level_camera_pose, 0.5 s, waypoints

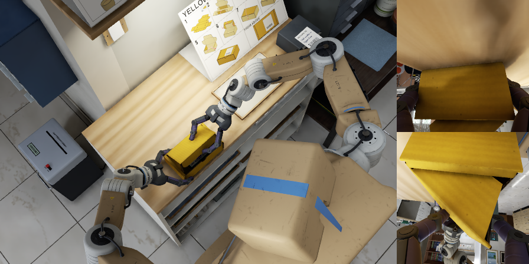R -79 1255 521, -60 63 -49, 68 7 -73, 44, tips 0 -28 146, 0 32 147. L -145 1325 469, 66 62 42, -53 0 85, 102, tips 0 61 146, 0 -58 146. Base. Camera 1347, -6 91 41, 100 6 0
R480814380440563451568507427044t500500500i500500500 L464831367566562542447500585102t500500500i500500500 B500500500

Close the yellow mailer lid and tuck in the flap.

R480815380441564451568506427019t500506499i500490498 L464831367566562542447500585087t500489501i500515501
